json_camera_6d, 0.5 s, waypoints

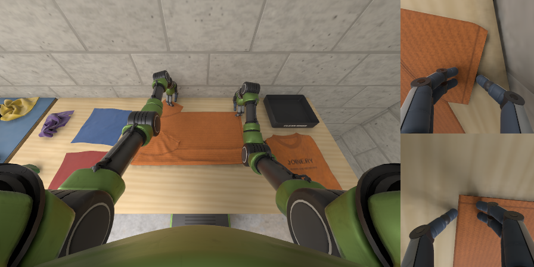R 249 -149 915, 2 60 80, 21 78 -59, 34, tips 0 -26 145, 12 24 146, -12 25 147. L -193 -225 963, -4 59 80, 42 -72 55, 33, tips 0 25 145, 12 -25 146, -12 -25 146. Base. Head 0 58. Camera 721, 0 -53 -85
{"right": {"position": [0.249, -0.149, 0.915], "rotation": [0.978, -0.179, 0.112, 0.210, 0.779, -0.591], "gripper": 0.034, "thumb": [0.000, -0.026, 0.145], "index": [0.012, 0.024, 0.146], "middle": [-0.012, 0.025, 0.147]}, "left": {"position": [-0.193, -0.225, 0.963], "rotation": [-0.906, -0.361, 0.220, 0.421, -0.719, 0.553], "gripper": 0.033, "thumb": [0.000, 0.025, 0.145], "index": [0.012, -0.025, 0.146], "middle": [-0.012, -0.025, 0.146]}, "base": [0.000, 0.000, 0.000], "head": [0.000, 1.011]}

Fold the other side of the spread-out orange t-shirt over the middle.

{"right": {"position": [0.249, -0.146, 0.921], "rotation": [0.977, -0.179, 0.112, 0.210, 0.780, -0.589], "gripper": 0.033, "thumb": [0.000, -0.027, 0.145], "index": [0.012, 0.024, 0.147], "middle": [-0.012, 0.026, 0.146]}, "left": {"position": [-0.193, -0.222, 0.969], "rotation": [-0.906, -0.361, 0.219, 0.421, -0.720, 0.551], "gripper": 0.034, "thumb": [0.000, 0.026, 0.146], "index": [0.012, -0.024, 0.146], "middle": [-0.012, -0.024, 0.146]}, "base": [0.000, 0.000, 0.000], "head": [0.000, 1.012]}
